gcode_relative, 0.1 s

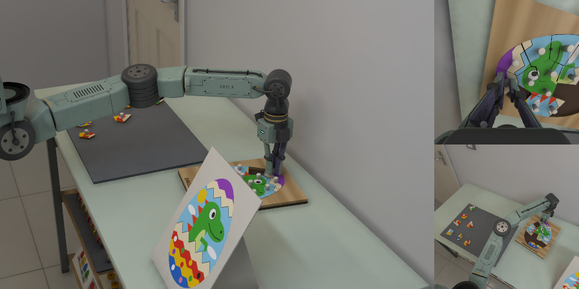R 899 -129 859, 0 0 -100, -99 -13 0, 9. Base. Camera 126 -1505 1766, 35 81 -47, 92 -39 2

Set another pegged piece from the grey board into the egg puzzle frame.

G91 G1 X0.0 Y-0.3 Z-0.3 A0.0 B0.0 C0.0 S19.8
